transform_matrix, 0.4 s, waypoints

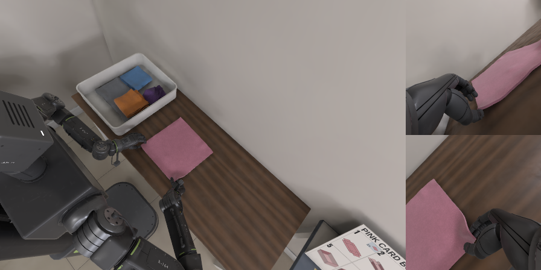R 361 -170 837, 28 81 -51, 38 -58 -72, 19, tips 12 23 104, 18 55 105, 4 55 105, -10 55 102, -24 58 92. L 365 85 829, 48 -13 -86, -86 12 -50, 25, tips 12 -20 104, 18 -58 105, 3 -58 105, -11 -59 102, -23 -61 92. Base. Camera 188 -357 1828, 40 24 -89, 70 -70 13
right matrix: 0.881 0.380 0.281 0.361 -0.010 -0.580 0.815 -0.170 0.473 -0.721 -0.507 0.837; gripper: 0.019; thumb: 0.012 0.023 0.104; index: 0.018 0.055 0.105; middle: 0.004 0.055 0.105; ring: -0.010 0.055 0.102; little: -0.024 0.058 0.092
left matrix: -0.170 -0.858 0.485 0.365 -0.984 0.118 -0.135 0.085 0.058 -0.500 -0.864 0.829; gripper: 0.025; thumb: 0.012 -0.020 0.104; index: 0.018 -0.058 0.105; middle: 0.003 -0.058 0.105; ring: -0.011 -0.059 0.102; little: -0.023 -0.061 0.092
base: 0.000 0.000 0.000

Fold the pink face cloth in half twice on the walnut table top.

right matrix: 0.881 0.381 0.281 0.346 -0.009 -0.580 0.815 -0.192 0.473 -0.720 -0.507 0.842; gripper: 0.024; thumb: 0.012 0.020 0.104; index: 0.018 0.059 0.105; middle: 0.004 0.059 0.105; ring: -0.010 0.059 0.102; little: -0.024 0.061 0.092
left matrix: -0.164 -0.907 0.388 0.353 -0.985 0.126 -0.121 0.093 0.061 -0.402 -0.914 0.845; gripper: 0.031; thumb: 0.013 -0.017 0.104; index: 0.018 -0.062 0.105; middle: 0.003 -0.062 0.105; ring: -0.011 -0.062 0.102; little: -0.023 -0.064 0.092
